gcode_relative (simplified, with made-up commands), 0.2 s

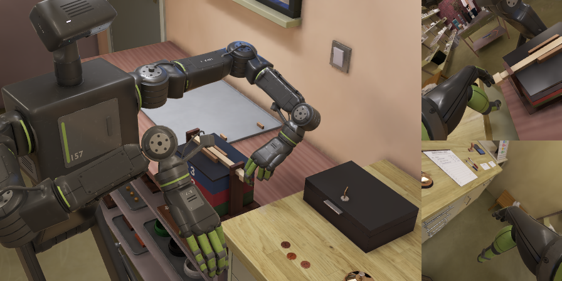R 560 -29 366, 0 0 -100, 100 0 0, 96, tips 15 -12 123, 21 106 124, 4 106 125, -13 107 122, -28 104 102. L 287 409 176, -16 -4 -99, 13 99 -7, 43, tips 16 -17 124, 23 -76 126, 6 -75 125, -10 -40 66, -21 -39 59. Base. Camera 1162 -530 1108, -64 55 -54, 65 76 0

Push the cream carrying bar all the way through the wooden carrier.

T2 G91 G1 X-4.8 Y0.5 Z0.3 A0.0 B0.0 C0.0 S43.4
